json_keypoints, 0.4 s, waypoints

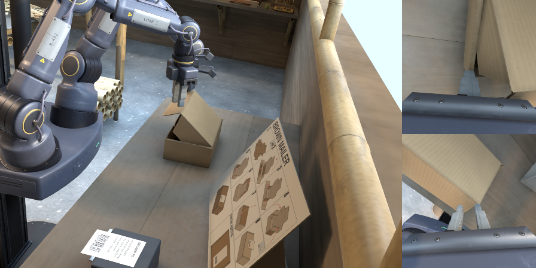R 427 87 203, 0 0 -100, 67 -74 0, 23. L 418 304 87, 1 -23 -97, -2 -97 23, 0. Base. Camera 605 -1067 691, -7 89 -45, 98 15 13
{"right": {"points": [427.6, 86.9, 322.8, 412.6, 103.2, 202.9, 441.9, 71.2, 202.7]}, "left": {"points": [416.8, 331.7, 203.5, 417.9, 294.7, 88.9, 418.4, 314.1, 84.3]}, "base": [0.0, 0.0, 0.000]}

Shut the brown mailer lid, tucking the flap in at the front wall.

{"right": {"points": [428.8, 149.7, 320.9, 377.9, 165.3, 201.2, 478.3, 134.7, 200.6]}, "left": {"points": [417.2, 330.5, 196.4, 417.6, 294.2, 81.5, 418.0, 313.7, 77.1]}, "base": [-0.1, 0.0, 0.000]}
